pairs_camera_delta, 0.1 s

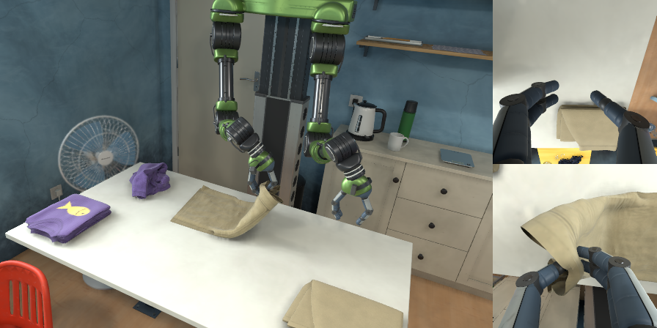R 58 99 1271, 6 92 39, -95 -7 32, 0, tips 0 -8 141, 12 9 145, -12 10 145. L 331 171 1143, -7 90 42, 86 27 -43, 47, tips 0 32 146, 12 -32 147, -12 -32 147. Base. Camera 798, 7 -90 -42

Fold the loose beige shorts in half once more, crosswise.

R: position x=-3 y=-2 z=+0 rotation rx=-0.4 ry=+0.2 rz=-0.4 grip=-1 thumb thumb_x=+0 thumb_y=+17 thumb_z=-9 index index_x=+0 index_y=-16 index_z=-7 middle middle_x=+0 middle_y=-17 middle_z=-8 | L: position x=+0 y=+0 z=+0 grip=-1 thumb thumb_x=+0 thumb_y=+0 thumb_z=+0 index index_x=+0 index_y=+1 index_z=+0 middle middle_x=+0 middle_y=+0 middle_z=+0 | base forward=+0 left=+0 turn_left=+0.0
